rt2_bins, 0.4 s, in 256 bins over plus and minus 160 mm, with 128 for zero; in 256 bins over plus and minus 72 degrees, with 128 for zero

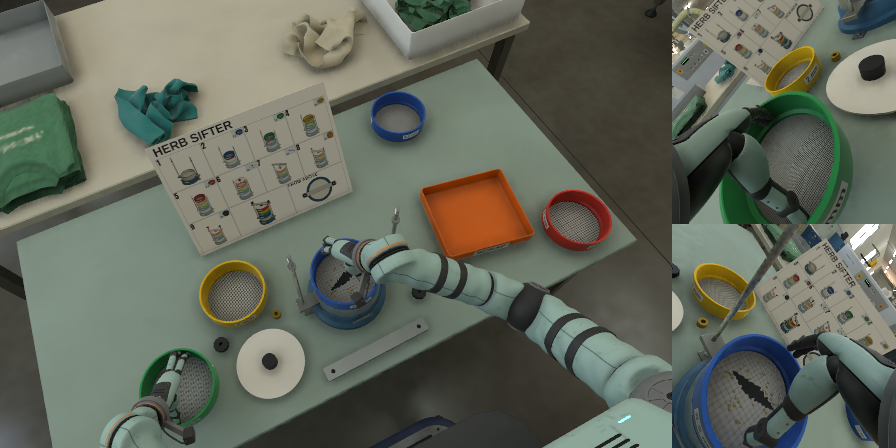R 536 8 156, -1 0 -100, 94 34 -1, 81, tips 13 -17 99, 18 97 100, 4 97 101. L 470 402 64, -3 -8 -100, -94 34 0, 81, tips 1 17 96, 17 -110 90, 4 -110 92. Base. Camera 195 158 1062, 43 -17 -89, -43 -90 -3

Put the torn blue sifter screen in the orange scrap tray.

0 128 128 95 128 128 128 0 128 128 128 128 128 128 128 128 128 128 129 95 127 128 128 0 128 128 128 129 128 127 128 128 128 128 128 128
